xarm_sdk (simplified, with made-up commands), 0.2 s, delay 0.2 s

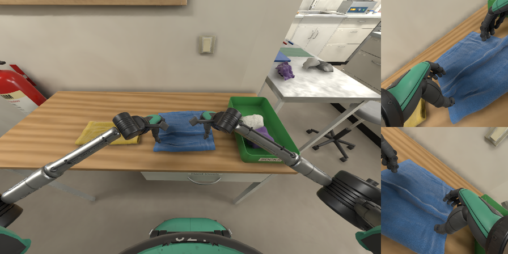R 511 -63 861, 9 14 -99, 99 11 10, 70, tips 15 5 125, 21 90 125, 4 89 125, -13 88 121, -27 89 109. L 490 133 861, 9 -13 -99, -99 10 -10, 70, tips 15 -5 124, 21 -89 125, 4 -90 125, -12 -88 122, -27 -89 109. Base. Head 0 43. Camera 126 0 1317, 66 0 -75, 0 -100 0
right.set_servo_cartesian([510.6, -63.0, 860.6, 174.0, -7.4, 97.1])
right.set_gripper_position(615)
right.move_thumb(15.2, 4.8, 124.6)
right.move_index(21.2, 89.5, 125.4)
right.move_middle(3.7, 89.0, 125.3)
right.move_ring(-12.6, 88.2, 121.4)
right.move_little(-27.3, 88.9, 109.2)
left.set_servo_cartesian([490.1, 133.4, 860.7, -174.2, -7.0, -96.2])
left.set_gripper_position(618)
left.move_thumb(15.1, -4.7, 124.4)
left.move_index(20.8, -89.2, 125.4)
left.move_middle(3.9, -89.6, 125.1)
left.move_ring(-12.4, -88.1, 121.6)
left.move_little(-27.4, -89.1, 109.2)
base.move(0.0, 0.0, 0.0)
head.move(-0.1, 43.0)

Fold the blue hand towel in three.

right.set_servo_cartesian([490.3, -61.8, 860.9, 172.2, -7.2, 97.4])
right.set_gripper_position(489)
right.move_thumb(15.3, 11.2, 124.3)
right.move_index(21.2, 82.0, 125.5)
right.move_middle(3.7, 80.9, 125.3)
right.move_ring(-12.6, 80.3, 121.4)
right.move_little(-27.4, 82.4, 109.5)
left.set_servo_cartesian([474.0, 130.9, 860.3, -172.8, -7.0, -96.4])
left.set_gripper_position(500)
left.move_thumb(15.1, -14.0, 124.5)
left.move_index(20.8, -83.8, 125.5)
left.move_middle(3.9, -85.7, 125.1)
left.move_ring(-12.4, -80.4, 121.6)
left.move_little(-28.0, -82.8, 109.2)
base.move(0.0, 0.1, 0.0)
